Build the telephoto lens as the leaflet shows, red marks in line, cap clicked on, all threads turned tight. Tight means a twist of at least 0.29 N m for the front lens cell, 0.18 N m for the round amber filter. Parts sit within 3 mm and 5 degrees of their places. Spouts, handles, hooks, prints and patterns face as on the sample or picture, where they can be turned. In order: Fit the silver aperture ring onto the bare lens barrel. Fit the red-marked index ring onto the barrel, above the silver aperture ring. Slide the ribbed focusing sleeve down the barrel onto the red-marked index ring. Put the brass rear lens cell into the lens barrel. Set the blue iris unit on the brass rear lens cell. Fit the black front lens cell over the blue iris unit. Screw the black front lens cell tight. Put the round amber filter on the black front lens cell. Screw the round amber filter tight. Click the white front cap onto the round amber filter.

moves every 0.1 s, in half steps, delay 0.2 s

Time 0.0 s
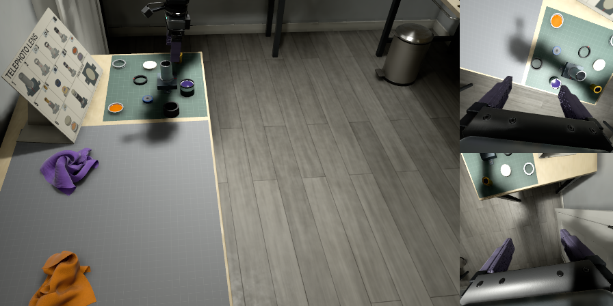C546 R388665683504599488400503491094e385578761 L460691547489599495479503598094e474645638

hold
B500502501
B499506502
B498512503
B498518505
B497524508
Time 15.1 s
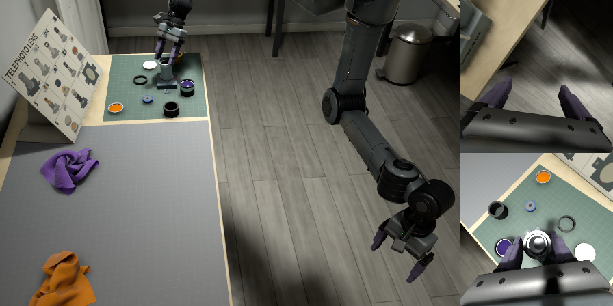C546 R446728587472584453415501553054e478603653 L604724379492599491442503581094e581677468

R500542500
R500546500
R500544500
R500532500
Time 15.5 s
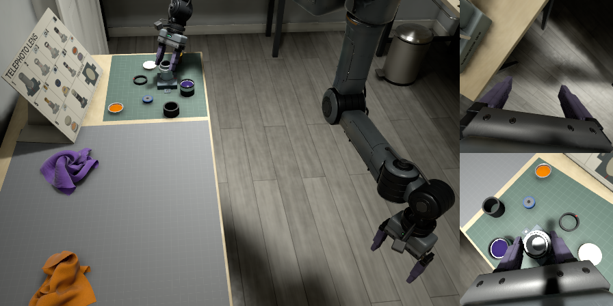C546 R446735587472584453415501553054e474608650 L604724379492599491442503581094e581677468

R500520500e488514487
R499510502
hold
hold
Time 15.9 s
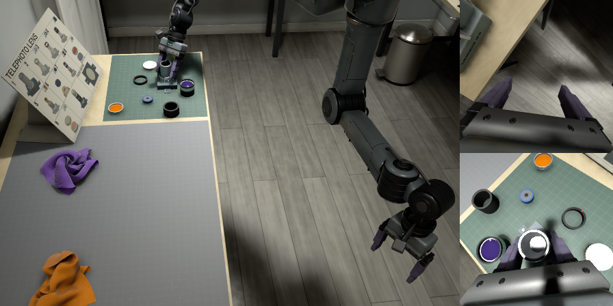C546 R446743587472584453415501553054e471613646 L604724379492599491442503581094e581677468

R500500500500500500517
hold
hold
hold
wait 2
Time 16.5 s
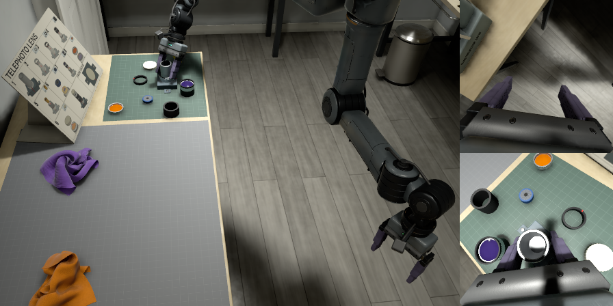C546 R446743587471584453415500553062e471614646 L604724379492599491442503581094e581678468

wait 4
R502486501503498499500
R499470502505498498500
R497446503508494497500
R497426503512492496500
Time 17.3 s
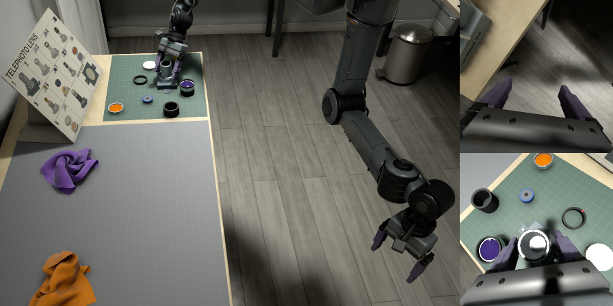C546 R446742587472584454415500552071e471612646 L604724379492599491442503581094e581678468

R488410502512490496500
R480408503513488494500
R456428502516488493500
R433458501516488493500
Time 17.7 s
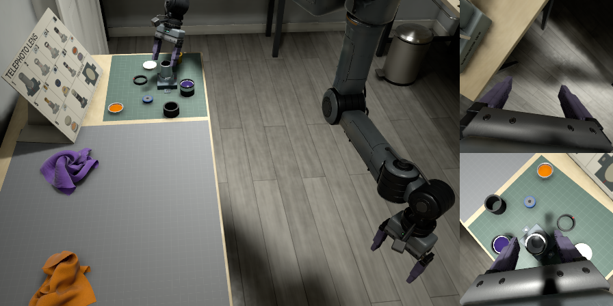C546 R445726588476588459412498548071e478601654 L604724379492599491442503581094e581677468

R425510500514488493500
R429556499514488493500
R442582498513488494500
R454590501513488494500e434552433
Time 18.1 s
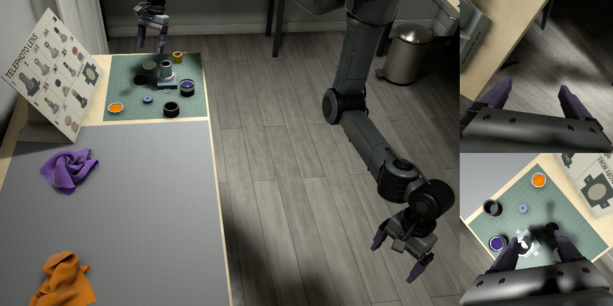C546 R432718588484593468408498539071e476599653 L604724379492599491442503581094e581677468

R469590503513488494500e443550432
R478582502510490496500
R490562503509494495500
R497536503505496498500
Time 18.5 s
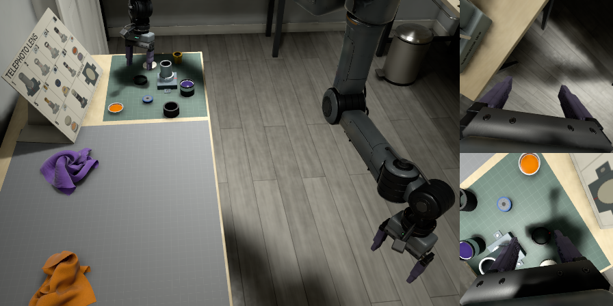C546 R421737588491597476405499530071e462611638 L604724379492599491441503581094e581677468

R497516501
R501504503502500501500
hold
R500500500
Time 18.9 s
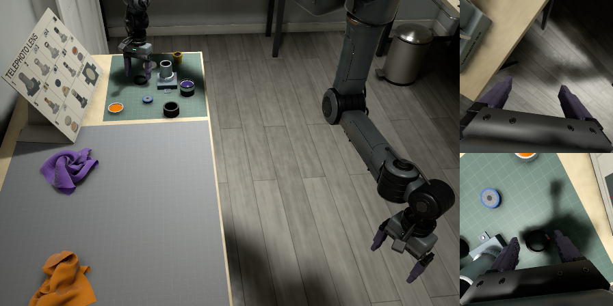C546 R420746589495598479403500526071e458617631 L604724379492599491442503581094e581677468

hold
R500510500
R500518500
R501522498
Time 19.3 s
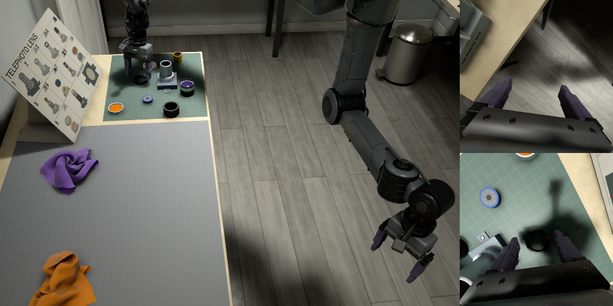C546 R420746589494598480404500526071e458617631 L604724379492599491442503581094e581677468

R499520497500500500460
R500514500500500500460
R499506502500500500460
R500502500
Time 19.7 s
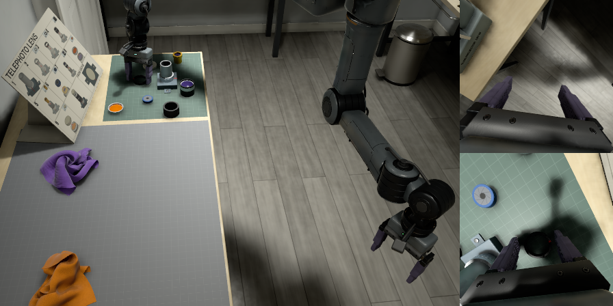C546 R420751588494598480404500526071e458620628 L604724379492599491442503581094e581677468

R500500500500500500460
R500500500500500500490
R500500500500500500490
R500500500500500500490
hold
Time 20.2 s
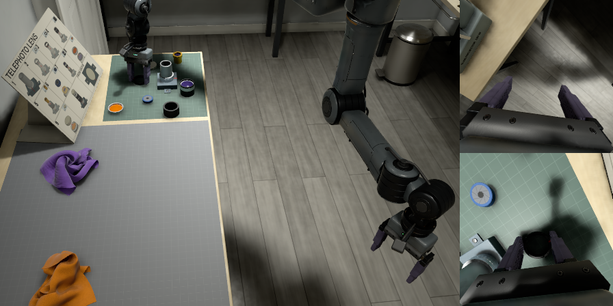C546 R420752589494598480404500526053e458621628 L604724379492599491442503581094e581677468

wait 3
R500488500
R501472498500506500500
R504450500500522500500
R512430503500538500500
R517426505500562500500
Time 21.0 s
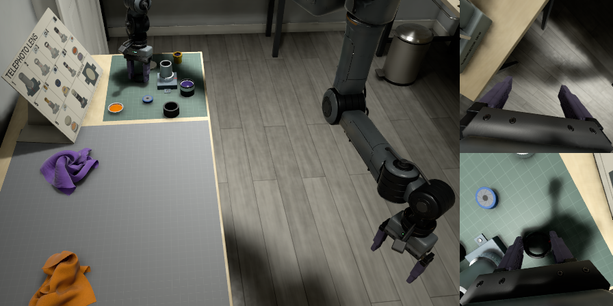C546 R420747588493598480405500530053e458619630 L604724379492599491442503581094e581677468

R523432503500582500500
R527442502498592499500
R526452504498596499500
R527462507501596498500
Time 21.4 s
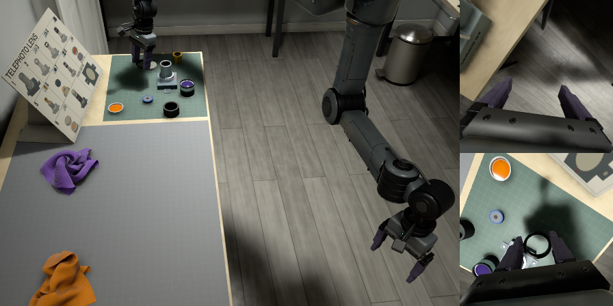C546 R424731589484598486433499574053e464610641 L604724379492599491442503581094e581677468

R528468505501596498500
R529474503500598500500e490496492
R533478505500598500500
R531482504500598500500
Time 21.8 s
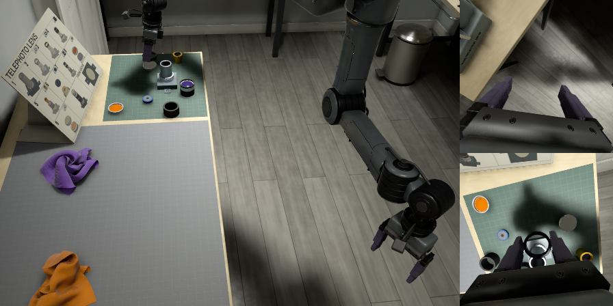C546 R431723591479598500501500600053e467607645 L604724379492599491442503581094e581677468

R534486507501598498500
R533490505501598498500
R533496503500598500500
R538506502500598500500
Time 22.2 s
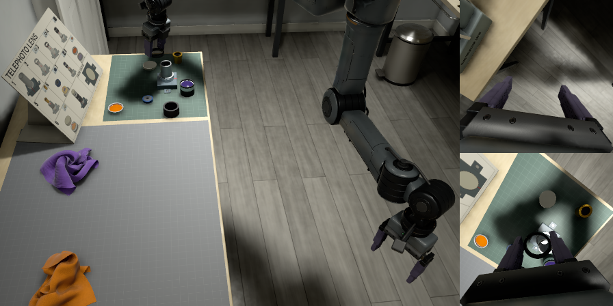C546 R438719592485598514569500573053e464608642 L604724379492599491442503581094e581677468

R540516503501594498500e486514481
R530528501501578498500e488514482
R515534500500556500500
R507530499500528500500
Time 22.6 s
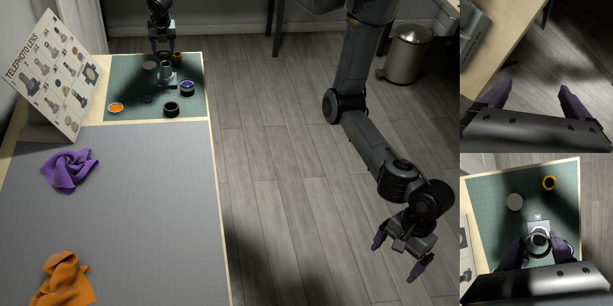C546 R446720592497598520599500516053e461611637 L604724379492599491442503581094e581678468

R502518501500508500500
R499508502
hold
hold
